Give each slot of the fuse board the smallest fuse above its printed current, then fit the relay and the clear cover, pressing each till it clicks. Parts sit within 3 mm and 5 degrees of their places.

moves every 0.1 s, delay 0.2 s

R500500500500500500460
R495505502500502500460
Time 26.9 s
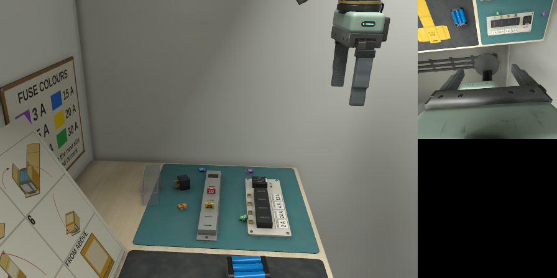C521 R556538405500600500507500600110e643465388

R486512506500506500460
R475522510500511500460
R466531514500515500460
R460536517500518500487
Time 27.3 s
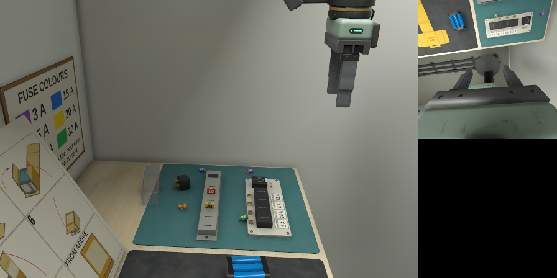C521 R552542407500600500514500599055e640465389

R458538518500519500500
R459538518500518501500
R459538517500518501500
R459538517500518501500
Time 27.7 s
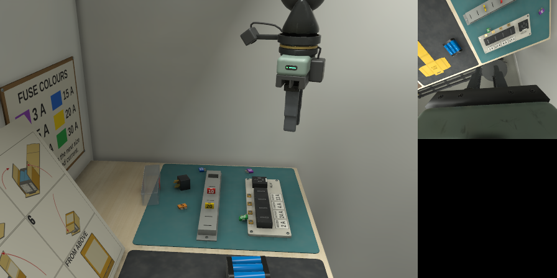C521 R534558415501600500540500592028e620469393

R459539518501518501500
R459538518501518501500
R459538516500518501500
R459538517500518500500
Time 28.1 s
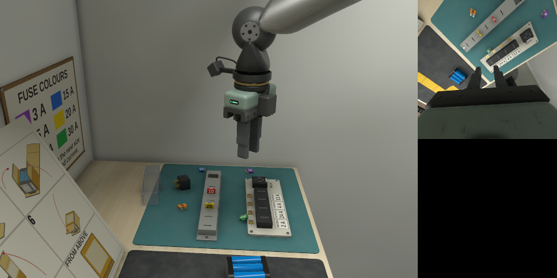C521 R517575423501600500563500577028e598480397

R459538517500518500500
R459538517500518501500
R460538517500518501500
R467532514501515501500
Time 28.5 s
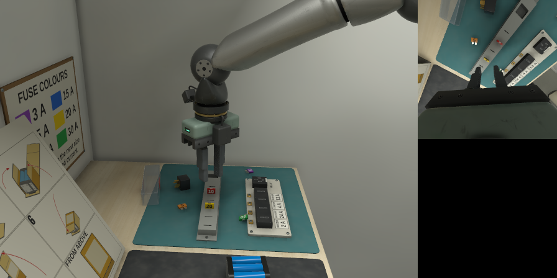C521 R499592431501600500582499557028e579497401

R477522510501510501500
R488510505500505501500
R495504502
hold
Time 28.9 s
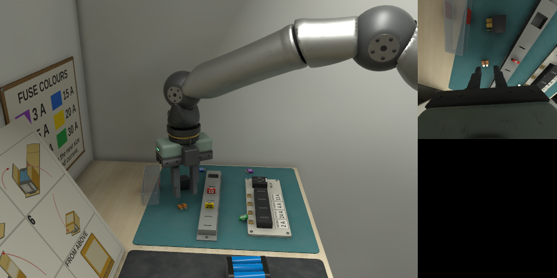C521 R487604436501600500592499540028e567515405

hold
R499501500
R499510500
R498519500
R499519500
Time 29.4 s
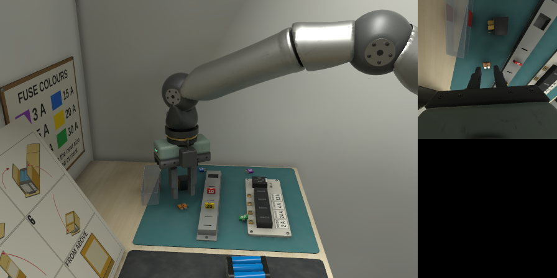C521 R486605437500600500592500539028e566517406

R499512500
R500506500
hold
hold
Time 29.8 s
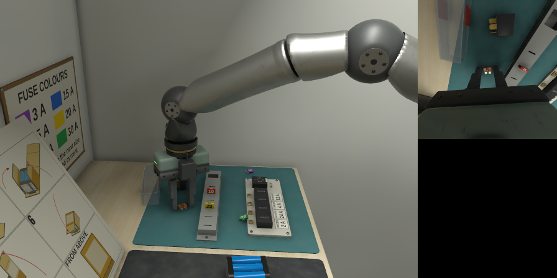C521 R485612437500600500592500540028e564521406

R500500500500500500480
hold
hold
hold
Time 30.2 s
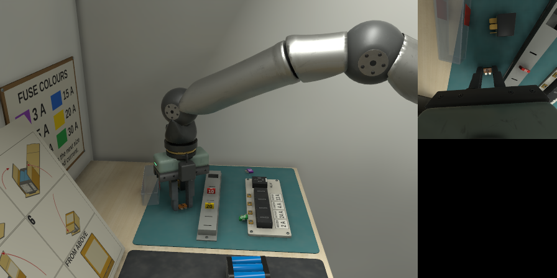C521 R485612437500600500592500540018e564521406

R500500499500501500500
R500498496500507500500
R500497492500515500500
R499497486500526500500
R499498482500534500500
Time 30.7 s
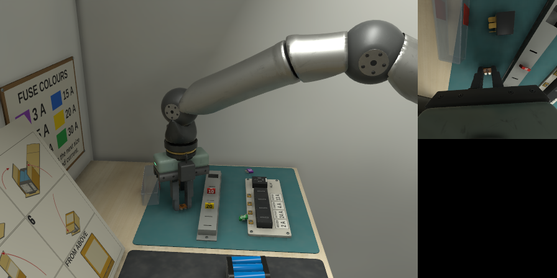C521 R485612436500600500594500535018e564521405

R499499480500535500500
R500501482500532500500
R500503488500522500500
R499503494500512500500
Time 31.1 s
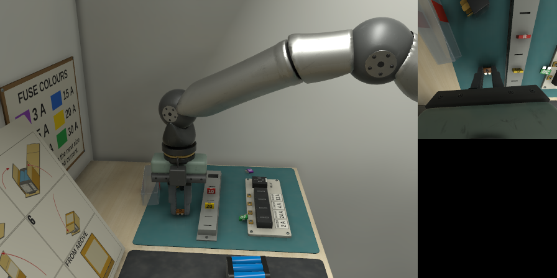C521 R485611428500600500599500490018e563519398

hold
hold
hold
R500500500500500500510
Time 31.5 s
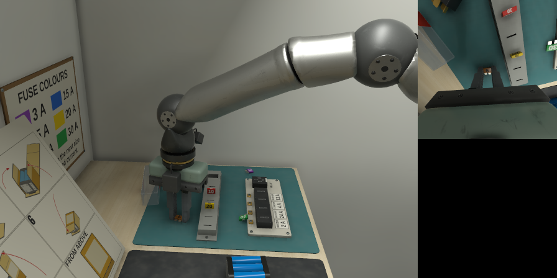C521 R485612425500600500595500468018e563520395

hold
hold
hold
R500499500496500502500
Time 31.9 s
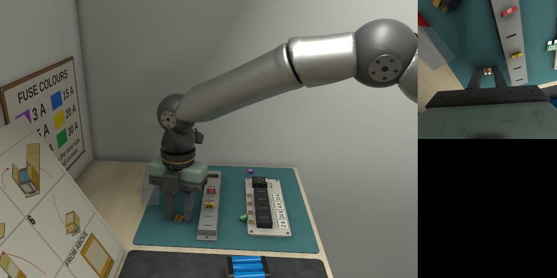C521 R485612425500600500595500468028e563520395

R500497500489500504500
R500496500481500506500
R500497499473500508500
R500498499469500510500
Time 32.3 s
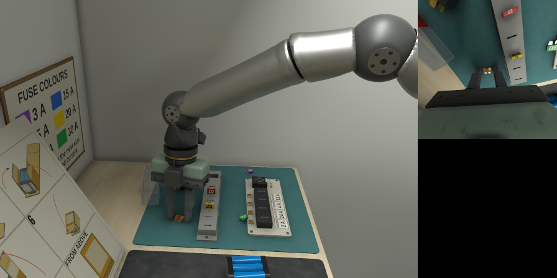C521 R485611425496599489595500468028e564518399

R499498499468500511500
R499499499471500510500
R499500499477500507500
R499501499485500505500
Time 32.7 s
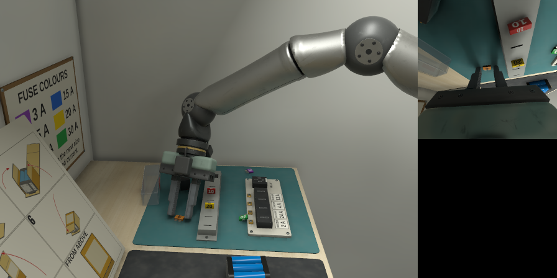C521 R484611424481583447595500467028e568520419

hold
hold
hold
hold
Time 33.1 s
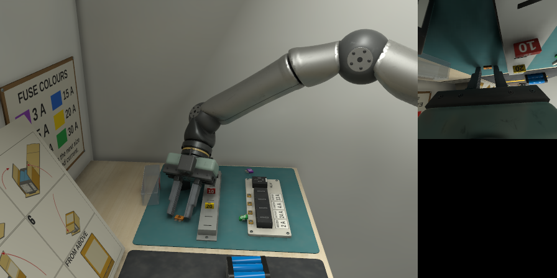C521 R484611424477571433595501467028e570527429

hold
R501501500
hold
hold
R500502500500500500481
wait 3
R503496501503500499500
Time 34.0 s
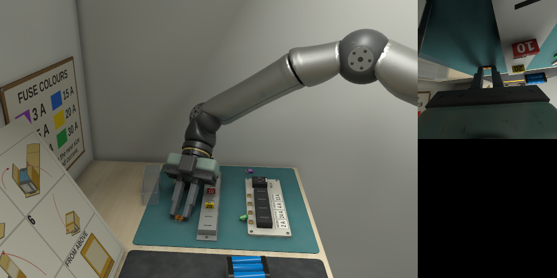C521 R484611424477571433595501467018e570527429

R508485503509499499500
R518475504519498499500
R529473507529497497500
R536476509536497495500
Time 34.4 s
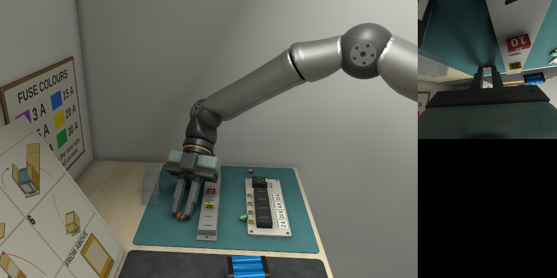C521 R486608425478575437595501468018e571522427

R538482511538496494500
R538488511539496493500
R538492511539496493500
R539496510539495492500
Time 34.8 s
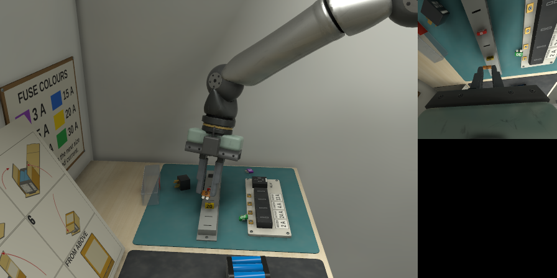C521 R501598428485597480597509476018e580497406

R539500511539496491500
R536506510537497491500
R534513509535497491500
R526515508528497492500
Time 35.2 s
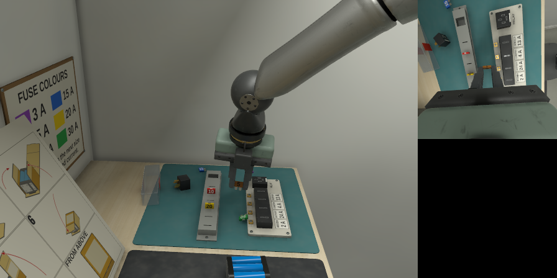C521 R518596433497593536599508487018e585489378

R514514504517498495500
R506511502508500498500
R502505501
hold
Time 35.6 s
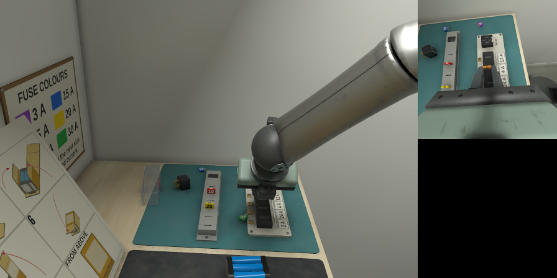C521 R529602436504572569600500493018e581502352

R500500500
hold
R500501500
R500503500
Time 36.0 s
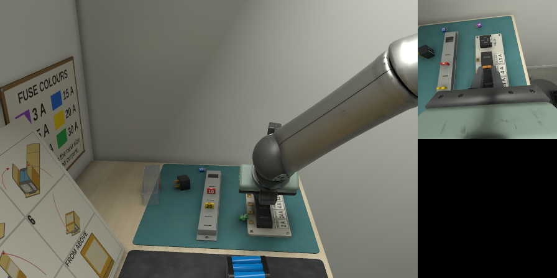C521 R530604436505571571600500493018e581504350

R500504500
R500504500
R500505500
R500506501
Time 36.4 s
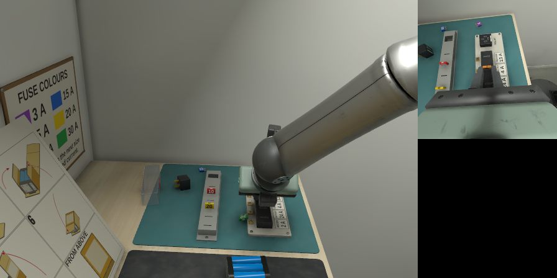C521 R530605436505571571600500493018e580505350

R500506501
hold
R500504501
R500502500
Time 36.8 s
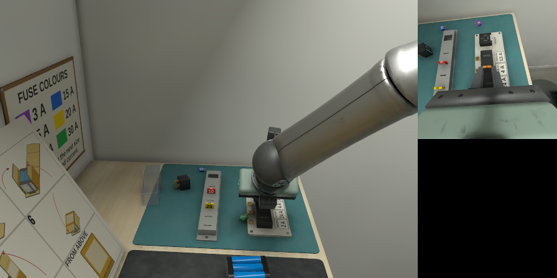C521 R530606436505570571600500493018e579506350

R500501500
hold
hold
R500501500500500500510
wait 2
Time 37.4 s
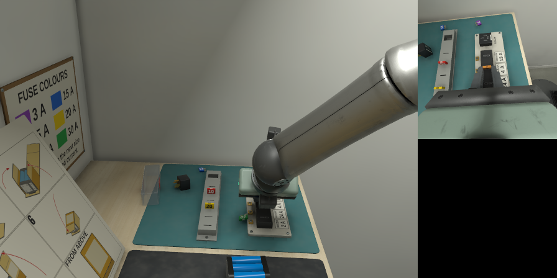C521 R530606436505571571600500493018e580506350

hold
R501499500497500500500
R501496501492500500500
R500495502483500501500
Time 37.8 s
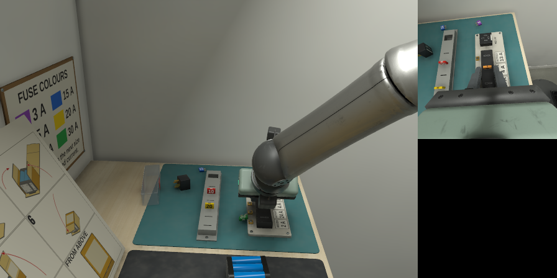C521 R530606436505570571600500493028e580506350

R500496502474500501500
R500495502468500501500e515464576
R500494502466500502500e514475571
R500495501468500502500e512486562
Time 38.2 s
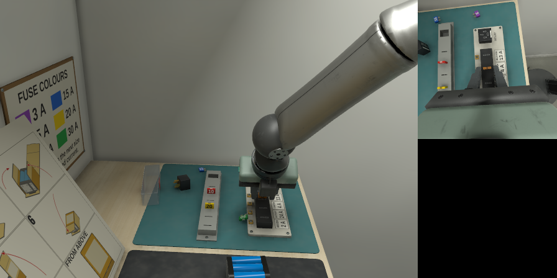C521 R530604436504585552600500493028e583494368

R499496501473500502500e508494552
R499497501481500502500e505499535
R500499500490500501500
hold
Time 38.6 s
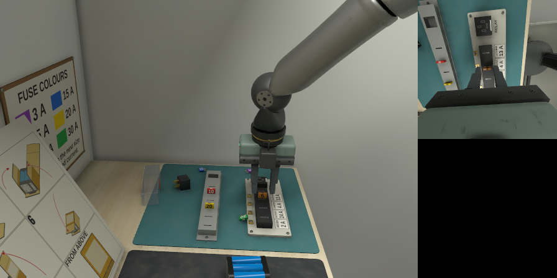C521 R530602437501600509600500493028e589486394

hold
R500500500500500500472
hold
hold
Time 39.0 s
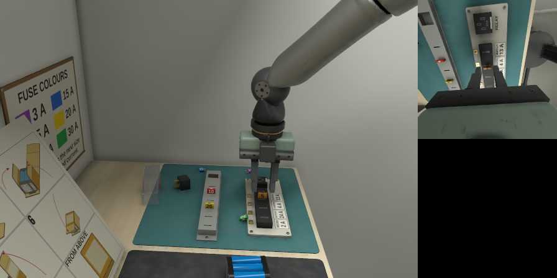C521 R530602437500600500600500493028e589486399

hold
R500501500
R500504500
R500508499
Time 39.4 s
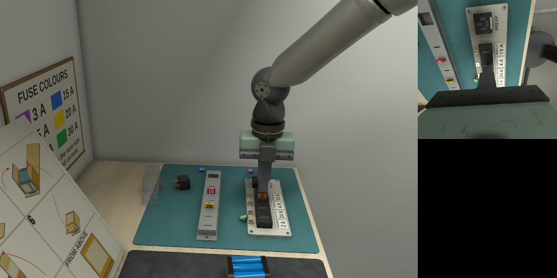C521 R530602437500600500600500493000e589486399

R500508499
R500507499
R500510499
R500512499
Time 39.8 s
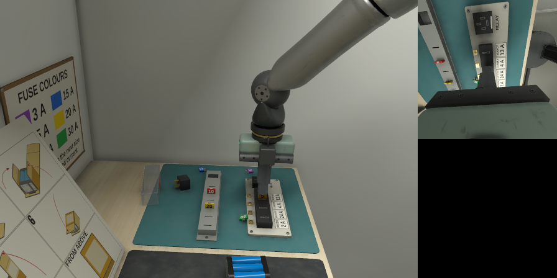C521 R530603437500600500600500493000e588487399

R501512499
R500512499
R500507499
R500501499
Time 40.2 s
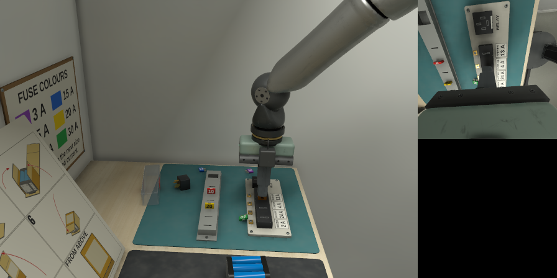C521 R530604437499600500600501493000e588488399

R501500499
hold
hold
hold
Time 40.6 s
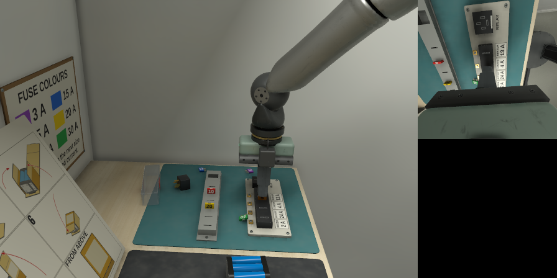C521 R530604437500600500600500493000e588488399

R498495510502508496528
R497490522504517492500
R495491534507527488500
R494494545510536485500
R492498549514539484500
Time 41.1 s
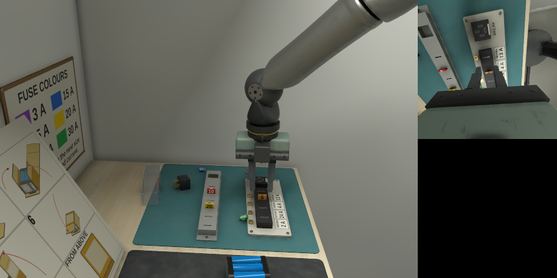C521 R529602441506600502598494481028e585490398

R494500550517538484500
R494503550520537485500
R494506548522535487500
R495508537519527490500
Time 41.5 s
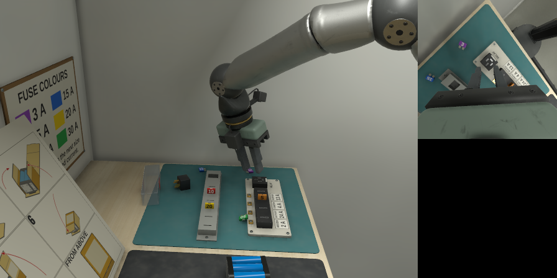C521 R527600462534594510568483429028e569510401

R497507525514517493500
R499504513508509497500
R499502505
R500500501
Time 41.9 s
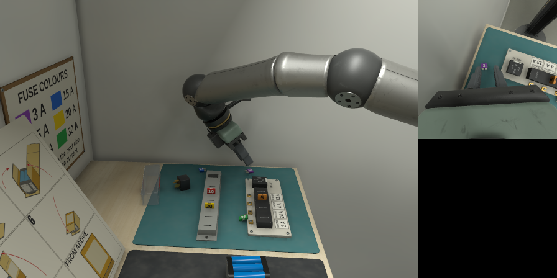C521 R525603479554583516531498405028e561534412

hold
R501501500
R505505502
R508510504500499500500
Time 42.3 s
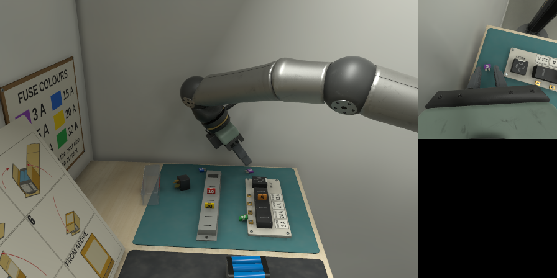C521 R525603480555582517529500404028e560536413

R508514504
R507516503
R505513501
R502507500
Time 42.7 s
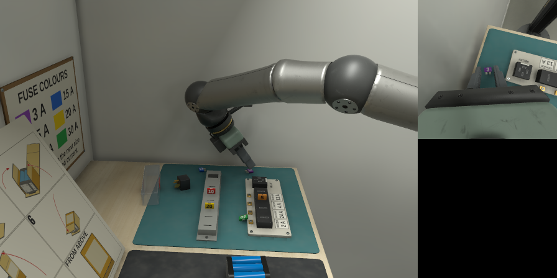C521 R528607481555582517529500404028e560536412

R500503500
hold
R499501500499500500500
hold
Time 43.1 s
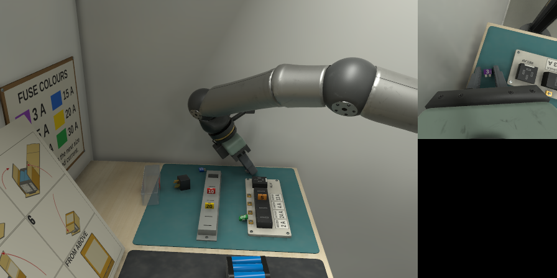C521 R529611481555582517530500404028e560537412

hold
R500501500500500500481
hold
hold
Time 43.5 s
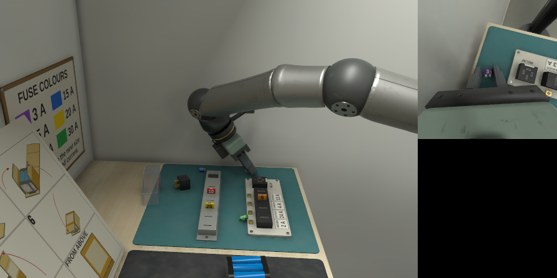C521 R529611482555582516529499404028e560537413

hold
R499499499500499500500
R498493492498494502500
R497485483495488504500
R494482469492478507500
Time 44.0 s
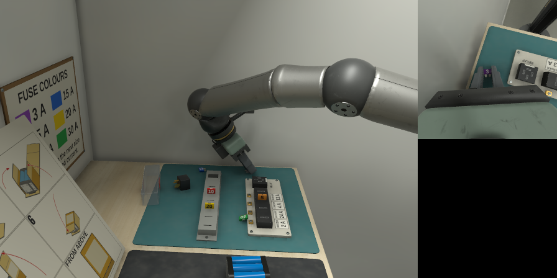C521 R529611481555582517530500405018e560537412

R491485458490470509500
R491489451490465509500
R490494451492463508500
R490498451495462508500
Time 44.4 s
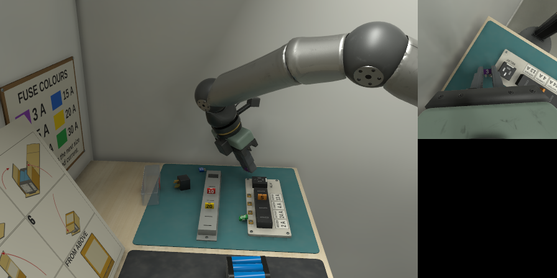C521 R526604469540589523559494419018e564518399

R490500450498462507500
R491502451501462506500
R490504451503462506500
R490505451505462505500
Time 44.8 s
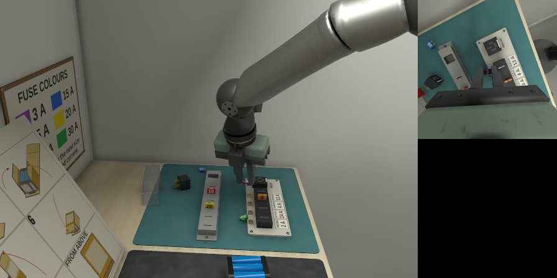C521 R521603447513594531594499466018e576499384

R490506451508463504500
R490508452511464504500
R491509455513466504500
R492510463512473503500
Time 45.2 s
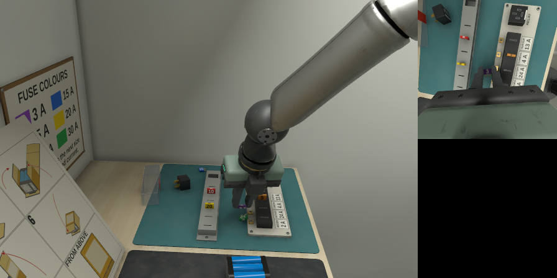C521 R517605425485591538597506524018e585490373

R494510473509481501500
R496508485506490501500
R499505494503496501500
R500502498
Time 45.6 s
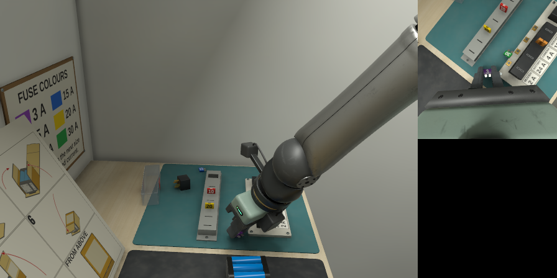C521 R513610408464583542578501563018e588494355

hold
hold
hold
hold
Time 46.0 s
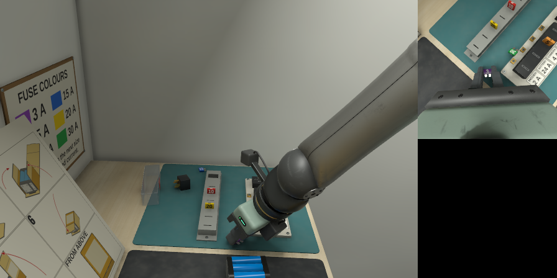C521 R513611407462582543575500566018e588496351

hold
hold
hold
R500500500500500500510
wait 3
R500500500496500496500
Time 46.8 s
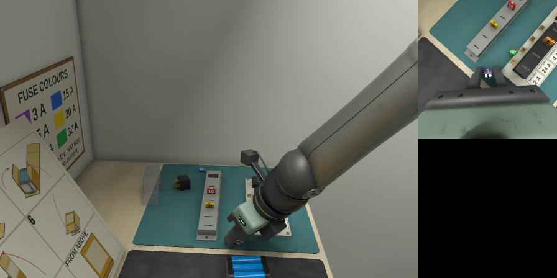C521 R513611407462582543575500566028e588496351

R500499500490500490500
R501498502485500486500
R501498500482500484500e493489568
R501498499480500483500
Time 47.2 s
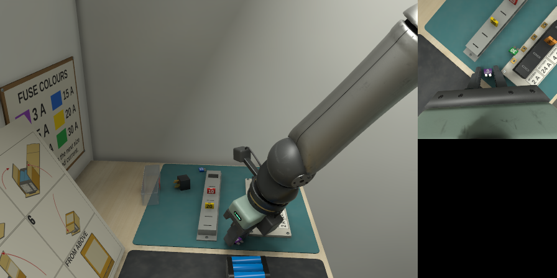C521 R513611407471589535575499566028e587492362

R501499498478499480500
R501499499475499478500
R501501498473500476500
R501501498472500476500
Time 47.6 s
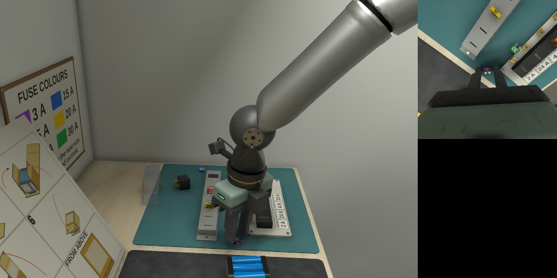C521 R513610406497600505575499566028e583491389

R501501498472500476500
R502501498473500476500
R502503499477500480500
R502504499483500484500
